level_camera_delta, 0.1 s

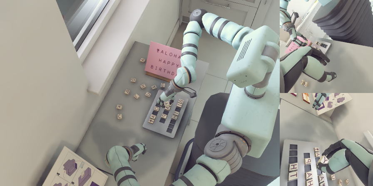R 52 1282 652, 2 100 0, -93 2 -36, 21, tips 14 22 104, 18 55 105, 3 55 105. L -79 1286 407, 0 100 0, -68 0 -73, 32, tips 13 -17 104, 18 -61 105, 3 -62 105. Base. Camera 1403, -5 87 49, 100 6 0

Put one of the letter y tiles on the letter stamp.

R486534476500544502485t500504499i500498500m500499500 L500500500500500500501t500500500i500500500m500499500 B500500500
